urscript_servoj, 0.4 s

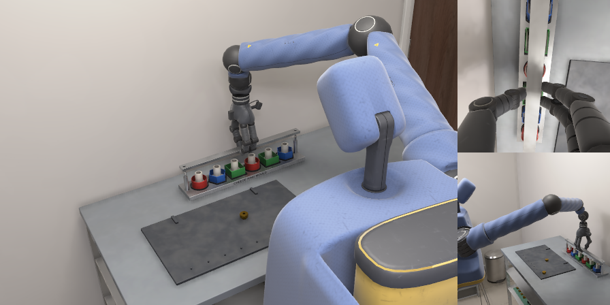R joints 114 15 -123 75 -70 29 -40, 928 -97 919, 1 0 -100, -99 -14 -1, 22, tips 0 -24 176, 15 21 178, -15 21 178. Torso joints 562. Base. Camera -563 487 1822, 82 -29 -50, -36 -93 -6
servoj([1.9959, 0.2697, -2.1508, 1.3068, -1.2274, 0.5003, -0.7037])
rq_move(218)
set_thumb([0.000, -0.024, 0.176])
set_index([0.015, 0.021, 0.178])
set_middle([-0.015, 0.021, 0.178])
set_torso([0.562])
set_base([0.000, 0.000, 0.0000])

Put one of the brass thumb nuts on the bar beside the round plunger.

servoj([1.9915, 0.2665, -2.1537, 1.3072, -1.2280, 0.4942, -0.7021])
rq_move(242)
set_thumb([0.000, -0.004, 0.169])
set_index([0.015, 0.006, 0.173])
set_middle([-0.015, 0.006, 0.172])
